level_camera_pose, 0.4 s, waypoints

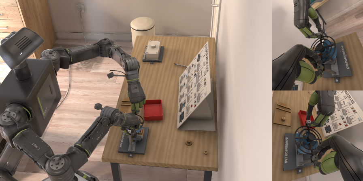R -111 1185 1088, 0 100 0, 69 0 73, 8, tips 12 35 123, 24 60 125, 6 56 124, -10 40 61, -21 39 55. L -88 1185 1231, 0 100 0, -21 0 98, 10, tips 15 -35 123, 24 -61 125, 5 -58 123, -10 -40 62, -21 -39 56. Base. Camera 2193, -4 65 76, 100 7 0
R472796522500600500569500573008t500500500i500500500m500500500r500500500l500500500 L478796558500600500479500598010t500500500i500500500m500500500r500500500l500500500 B500500500

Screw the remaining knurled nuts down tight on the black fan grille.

R472796522500600501599500516000t507526489i497485494m500490495r500500497l500501498 L478797557500600500543500590000t504473488i498514495m500509497r500500496l500500498
